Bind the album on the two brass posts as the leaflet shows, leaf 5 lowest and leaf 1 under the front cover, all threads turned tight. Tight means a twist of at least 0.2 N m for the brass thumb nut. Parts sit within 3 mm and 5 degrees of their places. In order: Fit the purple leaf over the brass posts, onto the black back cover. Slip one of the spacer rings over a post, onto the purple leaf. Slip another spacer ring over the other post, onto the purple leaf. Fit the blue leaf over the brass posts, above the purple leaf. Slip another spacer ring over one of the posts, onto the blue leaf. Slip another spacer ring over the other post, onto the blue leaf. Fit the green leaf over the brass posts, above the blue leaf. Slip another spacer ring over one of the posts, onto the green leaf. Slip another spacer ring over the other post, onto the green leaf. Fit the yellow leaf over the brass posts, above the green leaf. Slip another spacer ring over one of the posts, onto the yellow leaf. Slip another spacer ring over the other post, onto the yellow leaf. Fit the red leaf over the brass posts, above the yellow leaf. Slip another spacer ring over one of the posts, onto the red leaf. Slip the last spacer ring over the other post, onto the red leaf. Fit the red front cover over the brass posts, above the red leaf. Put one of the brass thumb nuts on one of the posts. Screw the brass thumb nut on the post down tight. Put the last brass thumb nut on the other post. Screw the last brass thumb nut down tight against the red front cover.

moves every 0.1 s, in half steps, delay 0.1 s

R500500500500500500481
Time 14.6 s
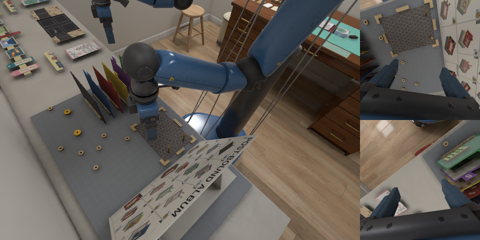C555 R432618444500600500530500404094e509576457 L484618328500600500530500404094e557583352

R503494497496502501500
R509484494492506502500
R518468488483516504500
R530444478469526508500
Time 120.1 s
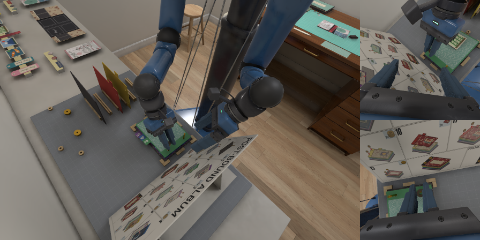C555 R502645324533587463426500433017e497604423 L521620319437576487519532593094e581611394

R500510500
R500510500
R500510500
R500510502
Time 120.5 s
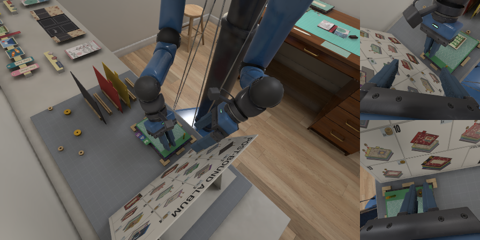C555 R503647323533587463426500433016e497604423 L521620319437576487519532593094e581611394

R500510502
R500510500
R500512500
R500510500
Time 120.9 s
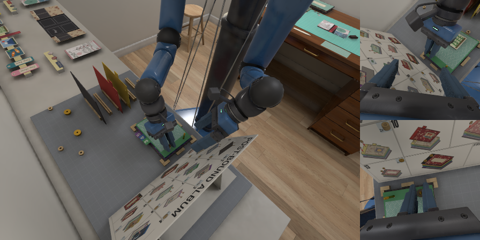C555 R503650324533587463426500433016e497604424 L521620319437576487519532593094e581611394

R500510500
R500510500
R500510500
R500510500
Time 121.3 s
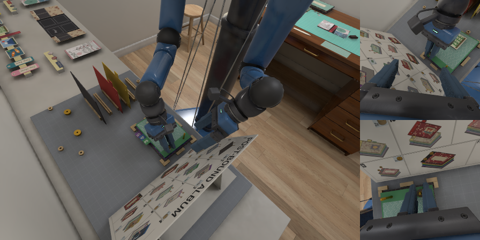C555 R503652323533587463426500433016e497605424 L521620319437576487519532593094e581611394

R500510500
R500510500
R500508500
R500508500
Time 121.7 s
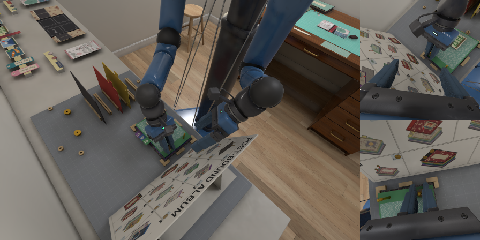C555 R503655323533587463426500433016e497605424 L521620319437576487519532593094e581611394

R500506502
R500504502500500500512
hold
hold
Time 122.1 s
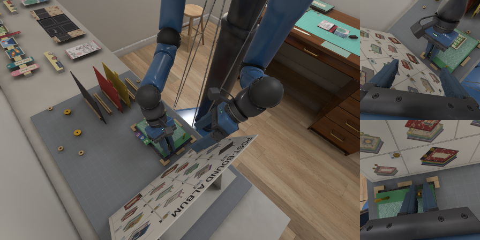C555 R503656323533587463426500433016e497605424 L521620319437576487519532593094e581611394

hold
hold
hold
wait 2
R500492500
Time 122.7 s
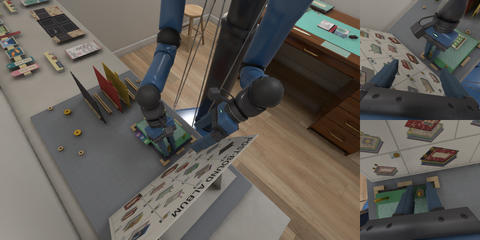C555 R503656324533587463426500433028e497605424 L521620319437576487519532593094e581611394

R500482500
R498462500
R496446499500502500500
R481444498500506500500
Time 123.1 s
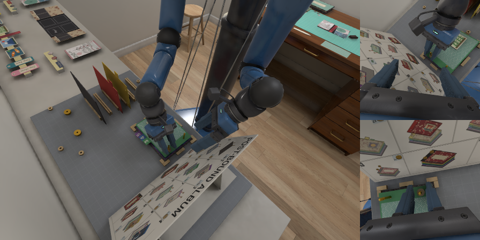C555 R502651324533587463426500433028e497605424 L521620319437576487519532593094e581611394

R462450497500510500506
R435468493500516500500
R412484493500522500500
R400496493500526500500
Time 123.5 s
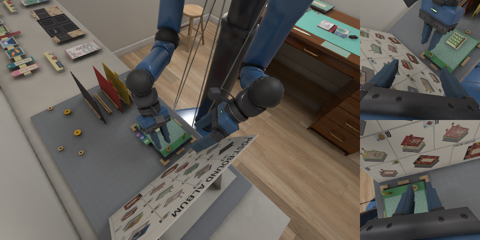C555 R491641323529587460419500441033e493603422 L521619319437576487519532593094e581611394

R395500492500528500500
R395500492500528500500
R398498494500528500500
R398500494500528500500
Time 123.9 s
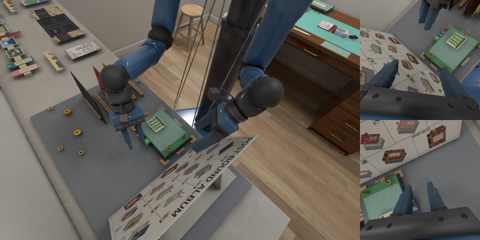C555 R471641322522587455410500457034e488602421 L521620319437576487519532593094e581611394

R395500492500526502500
R398508494500528502500
R400518493498528500500
R402530495498528500500
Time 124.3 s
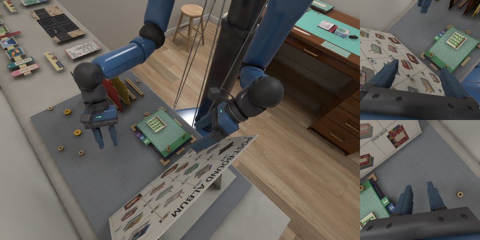C555 R448641320512587452403500477034e480598418 L521620319437576487519532593094e581611394

R406538496500528500500
R417540495500524502500
R427536497500522502500
R450526498500516500500
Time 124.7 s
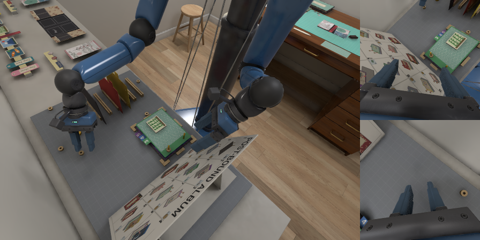C555 R427649319502587450400501497034e471593414 L521620319437576487519532593094e581611394

R475514498498508500500
R490504500
hold
hold
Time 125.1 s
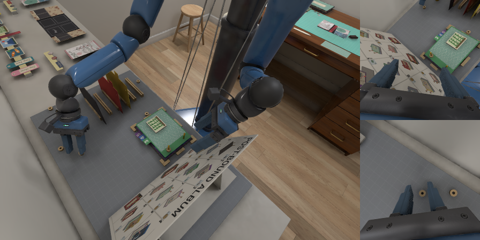C555 R419653319498586450400501505034e468590412 L521620319437576487519532593094e581611394

hold
R500506500502500501500
R500512500
R502522501
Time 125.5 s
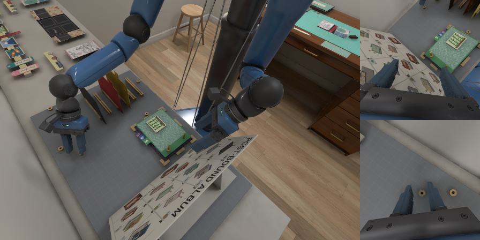C555 R419654319497587451400500505034e468589411 L521620319437576487519532593094e581611394

R501530504
R501530504
R500526502
R500516500
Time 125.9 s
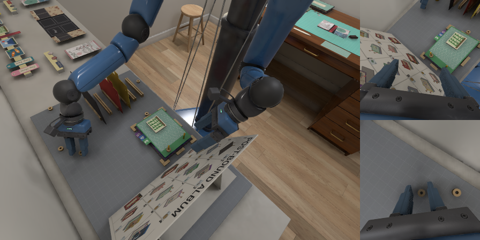C555 R420660320498587451400500505034e467588411 L521620319437576487519532593094e581611394

R500506500
R500502500
hold
hold
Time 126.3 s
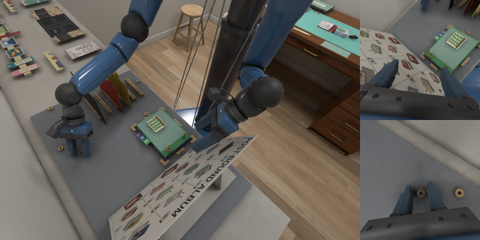C555 R419662320497587451400500505034e467588410 L521620319437576487519532593094e581611394

R500500500500500500474
hold
hold
hold
hold
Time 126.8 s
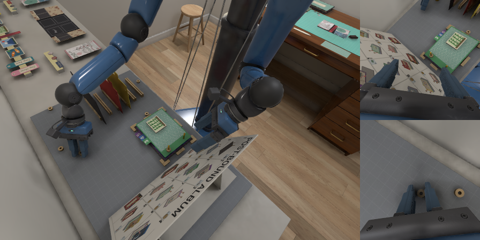C555 R420662320498587451400500505017e467588410 L521620319437576487519532593094e581611394

hold
hold
hold
R500494500
R500486502
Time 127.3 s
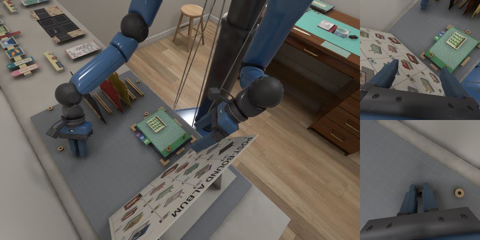C555 R419662320498587451400500505017e467588410 L521620319437576487519532593094e581611394

R507472502
R515460504500498500500
R541462509500494500500
R567468513500490500500
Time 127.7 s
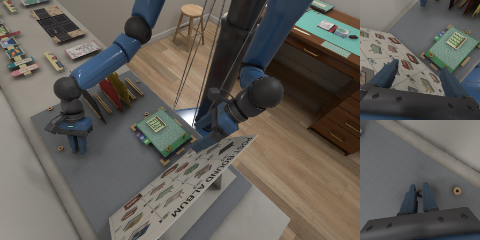C555 R424654321498587450400500503017e471593414 L521620319437576487519532593094e581611394

R591478517500486500500
R604486522500482500500
R610490523500482500500
R612490522500482498500
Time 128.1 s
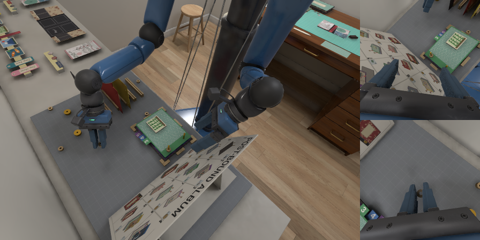C555 R443651324503587451400499492017e480600421 L521620319437576487519532593094e581611394

R612490522501482498500
R610492523502482500500
R613492524500482500500
R611490525500482498500
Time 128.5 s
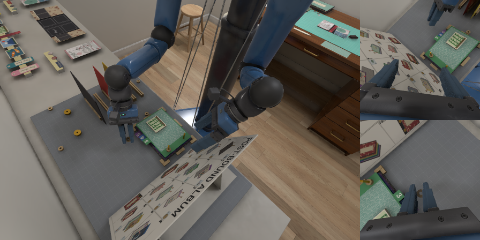C555 R467648329509587452402499479017e491606430 L521620319437576487519532593094e581611394

R610490523500482498500
R610490523501482498500
R608490523502482500500
R608490523500482500500
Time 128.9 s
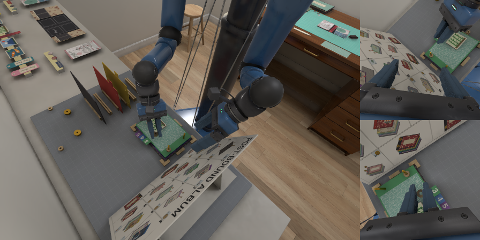C555 R492646334516587454406499466017e499609438 L521620319437576487519532593094e581611394

R600490521500484498500
R587490518500486498500
R559494513500490498500
R532498507
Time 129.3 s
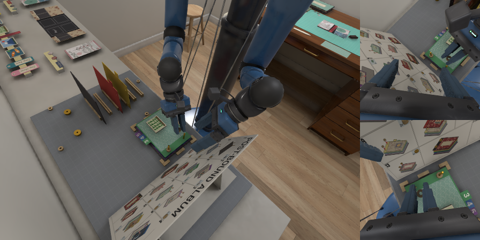C555 R513644339521587456410499456017e503611442 L521620319437576487519532593094e581611394

R513498503500498500500
R502498501500498500500
R500500500
hold
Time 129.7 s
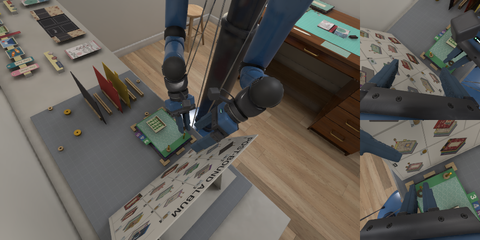C555 R516644339522587456411500454017e504611443 L521620319437576487519532593094e581611394

hold
R500500498
hold
R503500495
R504500491
R504502491
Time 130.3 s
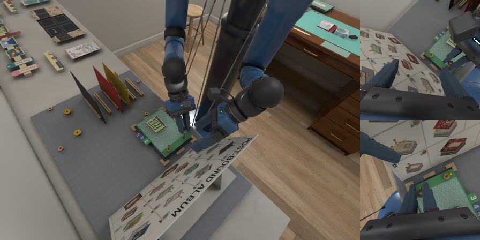C555 R516644339522587456411500454017e504611442 L521620319437576487519532593094e581611394

R504502491
R504504493
R503506495
R501508498
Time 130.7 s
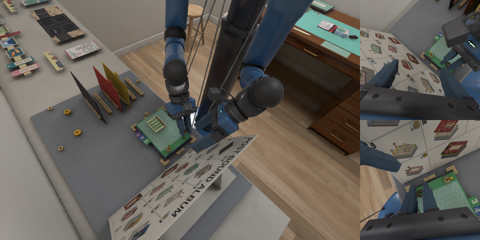C555 R517645337522587456411500454017e504610441 L521620319437576487519532593094e581611394

R502508500
R502510500
R500510500
R500510500
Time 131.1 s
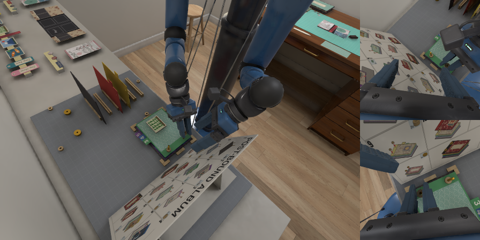C555 R517647336522587456411500454017e504610441 L521620319437576487519532593094e581611394

R500510500
R500510500
R500510500
R500510500
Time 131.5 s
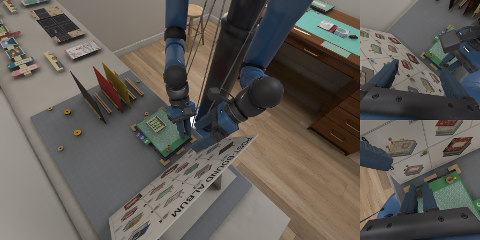C555 R517649336522587456411500454017e504610441 L521620319437576487519532593094e581611394

R500510502
R499510502
R500510500
R500510500
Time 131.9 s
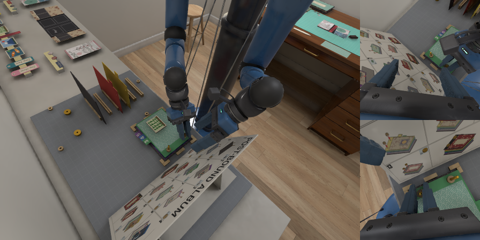C555 R517651336522587456411500454017e504610441 L521620319437576487519532593094e581611394

R500508500
R500510500
R500510500
R500510500
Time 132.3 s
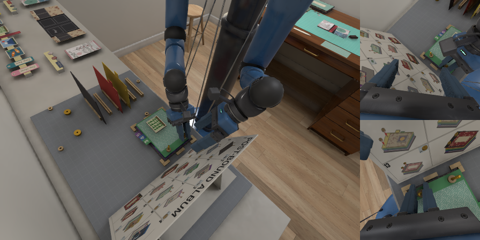C555 R517654336522587456411500454017e504611442 L521620319437576487519532593094e581611394

R500508500
hold
R500502502500500500511
hold
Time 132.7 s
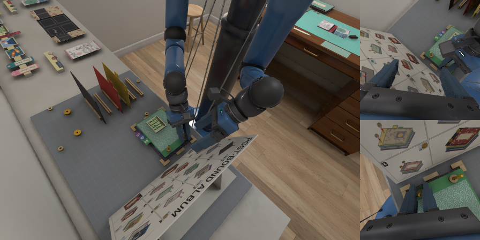C555 R517655336522587456411500454017e504611442 L521620319437576487519532593094e581611394

hold
R500500500
hold
hold
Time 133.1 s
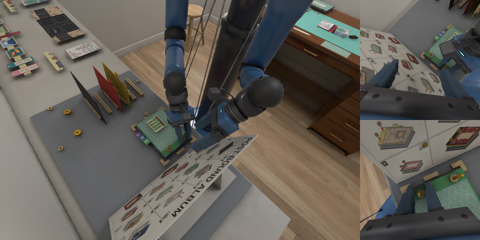C555 R517656336522587456411500454028e504611442 L521620319437576487519532593094e581611394

hold
hold
R500492500
R500480500
R498458500
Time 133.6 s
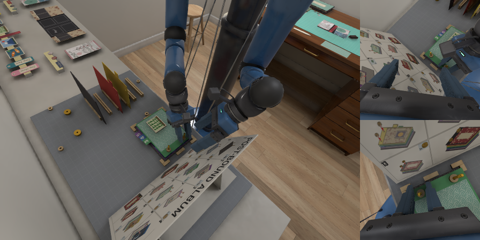C555 R517655336522587456411500454028e504611442 L521620319437576487519532593094e581611394

R495438503499498502500 L500500500500500500460
R482426511495494505500 L493500506500502500460
R466424521490490511540 L481502517502506501460
R445428536483486516540 L459508537509512504500
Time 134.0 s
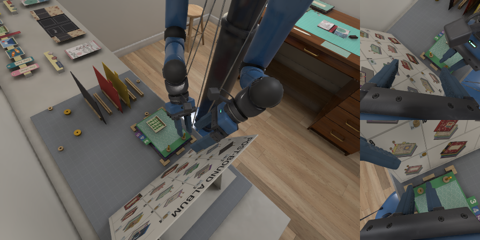C555 R515643337521587455412497452028e504611442 L520620320437576487520532593094e581611394

R431432546480482521540 L441512553514518507500
R425434547477480522540 L427514565516522508460
R423436549477478522533 L418516571518524508460
R423436549477478524500 L417516574519524510468
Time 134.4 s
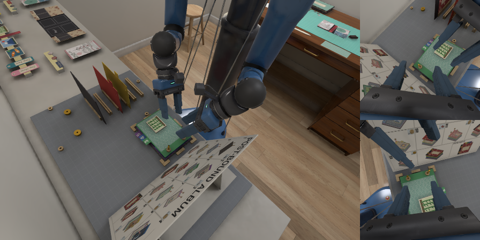C555 R501627347516582445421477444056e503612451 L508622331433574502530524592054e583611393

R423434547477478524500 L417514574519526510500
R423434547477480524500 L417516574521526509500
R423434549475480525500 L417516574521526509500
R423434549475478525500 L419514573519526510500
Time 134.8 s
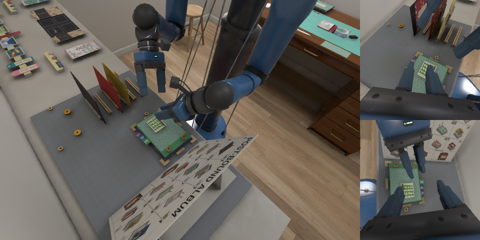C555 R484612358511573433437453438075e503612459 L490626347431568526547514587022e582612387

R423434549477478524500 L419514573519526510500
R423432549477478524500 L419514573519524510500
R423432549477480524500 L420512571519524510500
R423432549477480524500 L427512565518522508500
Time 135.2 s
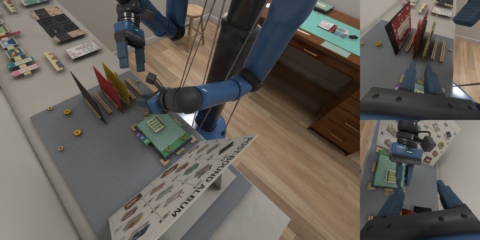C555 R467597370511562422458432440075e503612459 L472630364434558549562505578022e575612379

R425432549475478525500 L436510557516520506500
R431438546477480522500 L456506539510514506500
R440446539482484519500 L476502520505508505500
R460462528487488513500 L492500508
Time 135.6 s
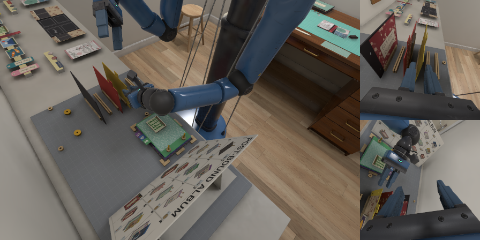C555 R452582381514550414481416449075e493612455 L458632376440549564573500568022e565612374

R479478515494494508500
R491490506497498503500
hold
hold
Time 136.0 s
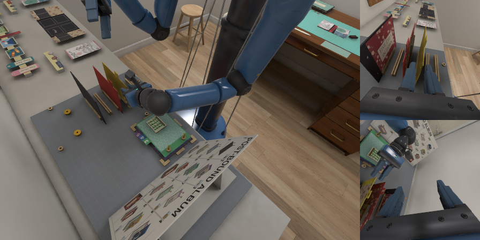C555 R446577385516545412490412453075e486610454 L457632378441547565574500567022e564611374

hold
L497502503
L495504505
L490506509
L485510514
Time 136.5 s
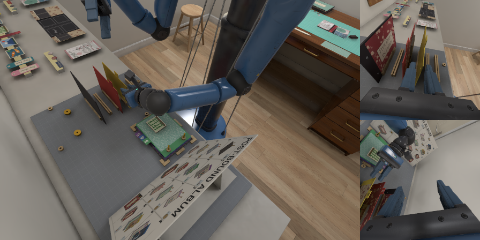C555 R445577385516545412490412453075e486610454 L457632378441547565574500567022e563611374

L482514519
L480514521
R500500500 L482512521
L486510518
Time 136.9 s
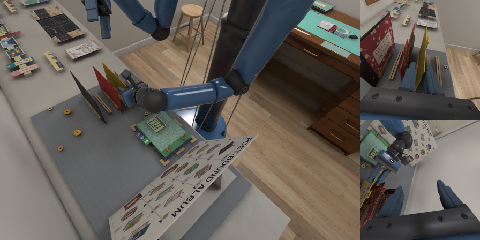C555 R445577385516545412490412453075e486610454 L453635382441547565574500567022e561611374

L491508513
L495504505
L499502502
hold
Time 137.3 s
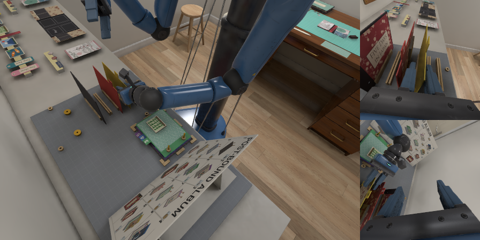C555 R445577385516545412490412453075e486610454 L450637385441547565574500567022e560611374

hold
L500498500502500500478
hold
hold
hold
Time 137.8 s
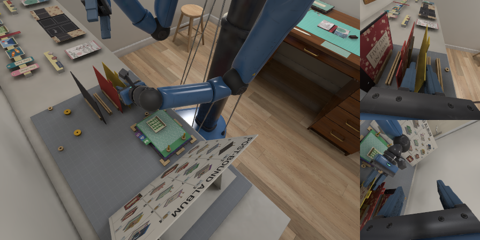C555 R445577385516545412490412453075e486610454 L450637385441547566574499567017e560611374

hold
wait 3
L500496500
L502488500
L503474497
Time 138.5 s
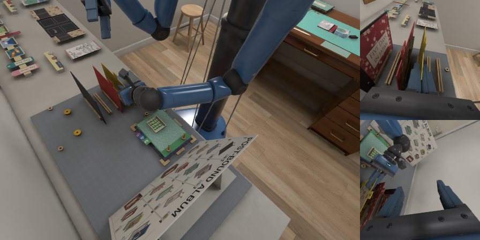C555 R445577385516545412490412453075e486610454 L450637385441547566574499567006e560611374

L507464494
L518462481500500502500
L533464465
L549470447
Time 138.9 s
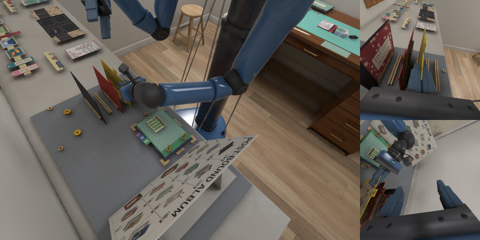C555 R445577385516545412490412454075e486610454 L453629382440547565574500567006e562611374

R501500498 L563478435
R507504494502500501500 L567482428
R514512488504500501500 L568482426
R526524473506500501500 L569482428
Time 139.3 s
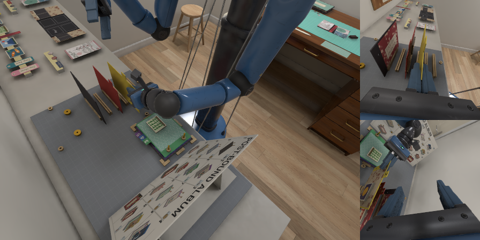C555 R446577384515545412490412453075e486611454 L465624369440546565574500568006e566612373

R540538460511500502500 L567480430501498498500
R552546450515500503500 L561476436509492496500
R557550445515500503500 L553472446519482491500
R559552445515500503500 L542466461531468484500
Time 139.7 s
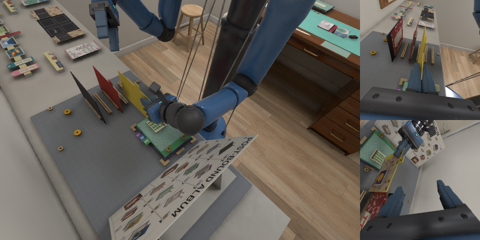C555 R454585376515553416491416446075e493612454 L479620353439545565572497570006e568612372

R557554447515500503500 L533458474542456479500
R552548450513500503500 L528456481550450476500
R545542458511500503500 L524456482550448476500
R532528470509500502500 L522460482546450479500
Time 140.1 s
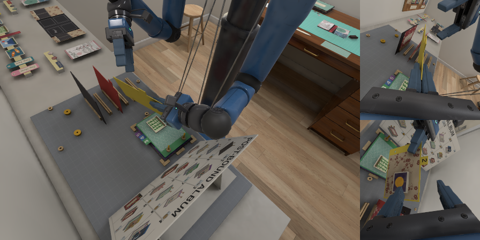C555 R466597363514562423493423437075e499612454 L488611346426538556544464582006e574612377

R519514483 L521466485541456482500
R506506492502500500500 L514476488530470487500
L507486494517484492500
L501494498508494498500
